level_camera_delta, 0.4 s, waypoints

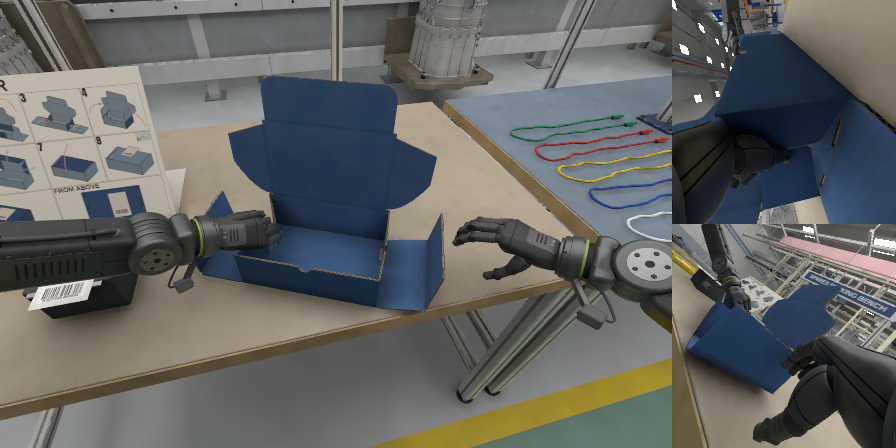R 229 409 334, -49 80 34, -67 -60 45, 66, tips 13 -1 104, 17 78 105, 3 78 105, -10 79 102, -23 79 90. L -130 432 416, 21 58 79, -98 16 15, 0, tips 14 -52 100, 13 -61 105, 5 -39 54, -9 -36 47, -18 -35 42. Base. Head 0 45. Camera 473, 0 70 71, 100 0 0

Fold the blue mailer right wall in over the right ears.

R432521504507493512497t500502500i500499501m500499500r500499500l500500500 L498508503502500500500t501491495i502516496m500501499r500500500l501501501 B500500500
